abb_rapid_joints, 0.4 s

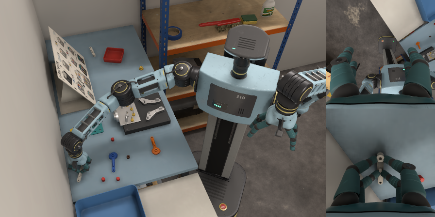R joints 68 58 -74 45 -98 82 59, 504 -557 20, -4 -1 -100, -30 96 0, 8, tips 19 -13 131, 19 12 131, -19 7 129, -19 -9 129. L joints 162 15 -135 59 -26 115 -60, 412 166 532, 0 0 -100, 0 -100 0, 112, tips 19 66 131, 19 -66 131, -19 -66 131, -19 66 131. Torso joints 713. Base. Camera 1114 53 1375, -61 -22 -76, -36 93 2
T_ROB_R: MoveAbsJ [68.0,58.2,-73.6,45.4,-97.9,82.5,59.2], vmax, fine, tool0;
T_ROB_R: g_MoveTo 8.5;
T_ROB_R: Set_thumb [18.5,-12.6,130.8];
T_ROB_R: Set_index [18.6,12.1,131.4];
T_ROB_R: Set_middle [-18.6,6.8,128.9];
T_ROB_R: Set_ring [-18.6,-8.6,128.8];
T_ROB_L: MoveAbsJ [161.8,15.1,-135.5,59.4,-25.9,115.1,-60.1], vmax, fine, tool0;
T_ROB_L: g_MoveTo 111.7;
T_ROB_L: Set_thumb [18.6,66.1,131.0];
T_ROB_L: Set_index [18.6,-66.1,131.0];
T_ROB_L: Set_middle [-18.6,-66.1,131.0];
T_ROB_L: Set_ring [-18.6,66.1,131.0];
Set_torso [713.4];
Set_base [0.0,0.0,0.0];

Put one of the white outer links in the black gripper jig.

T_ROB_R: MoveAbsJ [68.8,69.5,-73.2,73.1,-97.9,87.0,58.7], vmax, fine, tool0;
T_ROB_R: g_MoveTo 0.0;
T_ROB_R: Set_thumb [18.6,1.0,125.0];
T_ROB_R: Set_index [18.6,-9.5,120.4];
T_ROB_R: Set_middle [-18.6,-3.6,123.8];
T_ROB_R: Set_ring [-18.6,1.8,124.5];
T_ROB_L: MoveAbsJ [162.0,15.3,-135.5,59.6,-25.9,115.1,-60.1], vmax, fine, tool0;
Set_base [0.1,0.1,0.0];
